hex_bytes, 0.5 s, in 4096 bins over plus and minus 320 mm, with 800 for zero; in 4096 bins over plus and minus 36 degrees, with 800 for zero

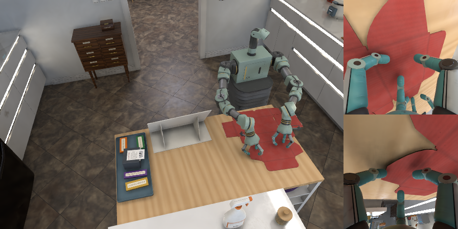R 446 1345 909, 28 92 -28, 96 -27 10, 58, tips 0 -41 138, 31 18 137, -30 18 137. L 638 1346 966, -6 90 -43, 48 -35 -80, 61, tips 0 40 142, 31 -17 139, -34 -20 142. Base. Camera 1370, -6 72 69, 100 8 0

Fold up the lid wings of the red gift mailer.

7D984E78C79280A81FB4280081C7F280080080080080080080080080080080080066A8008008008097F67F8800800800800800800
